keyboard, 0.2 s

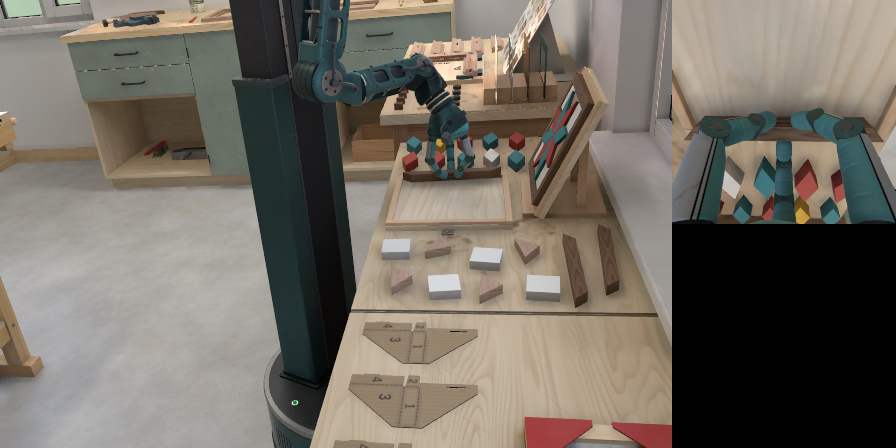R 205 593 1459, 4 100 5, -77 0 64, 24, tips 0 -19 151, 15 9 151, -21 12 153. Base. Camera 635, -5 43 90, 99 11 0

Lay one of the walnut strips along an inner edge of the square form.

> f4 w1 j1 x15
